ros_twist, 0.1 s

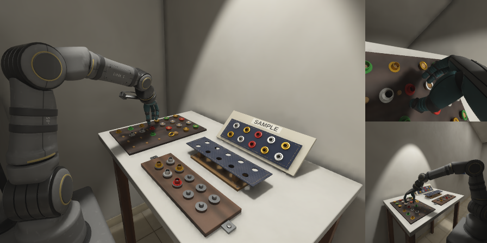R 460 256 45, 0 0 -100, 77 64 0, 43, tips 13 11 105, 18 67 105, 3 67 105. Base. Camera 106 -458 359, 54 75 -38, 81 -58 0

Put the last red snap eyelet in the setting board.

twist: {linear: {x: 0.003, y: 0.001, z: -0.008}, angular: {x: 0.00, y: 0.00, z: 0.00}}
gripper: {position: 0.043}
thumb: {thumb_x: 0.000, thumb_y: 0.000, thumb_z: 0.000}
index: {index_x: 0.000, index_y: 0.000, index_z: 0.000}
middle: {middle_x: 0.000, middle_y: 0.000, middle_z: 0.000}
cmd_vel: {linear: {x: 0.000, y: 0.000}, angular: {z: 0.00}}
